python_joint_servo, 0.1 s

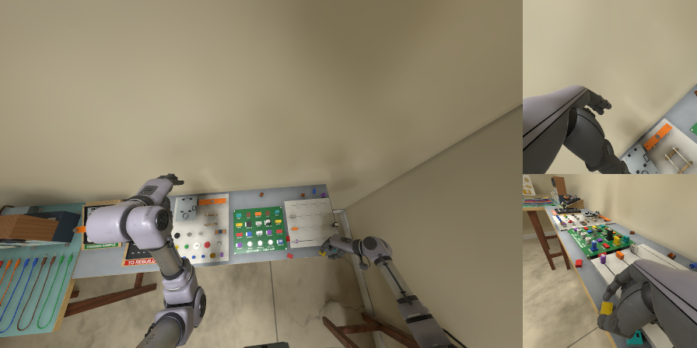R joints -25 33 94 79 -62 -47, 209 -312 38, -36 35 -87, 77 63 -6, 11, tips 15 28 125, 22 65 126, 5 43 74, -11 40 66, -27 38 59. L joints 8 -1 139 2 -106 -9, 428 264 373, 7 6 -100, -99 15 -6, 96, tips 15 12 123, 26 -105 124, 5 -106 125, -16 -106 122, -40 -102 103. Torso joints 738. Base. Head -6 64. Camera 221 -6 930, 43 -4 -90, -10 -100 0
right.servo_j([-0.443, 0.574, 1.647, 1.384, -1.091, -0.813])
right.gripper.move(0.011)
right.move_thumb(0.015, 0.028, 0.125)
right.move_index(0.022, 0.065, 0.126)
right.move_middle(0.005, 0.043, 0.074)
right.move_ring(-0.011, 0.040, 0.066)
right.move_little(-0.027, 0.038, 0.059)
left.servo_j([0.137, -0.017, 2.422, 0.030, -1.856, -0.161])
left.gripper.move(0.096)
left.move_thumb(0.015, 0.012, 0.123)
left.move_index(0.026, -0.105, 0.124)
left.move_middle(0.005, -0.106, 0.125)
left.move_ring(-0.016, -0.106, 0.122)
left.move_little(-0.040, -0.102, 0.103)
torso.move(0.738)
base.move(0.000, 0.000, 0.000)
head.move(-0.099, 1.122)

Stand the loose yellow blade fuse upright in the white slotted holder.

right.servo_j([-0.439, 0.569, 1.649, 1.376, -1.094, -0.807])
right.move_thumb(0.015, 0.027, 0.125)
right.move_ring(-0.011, 0.040, 0.065)
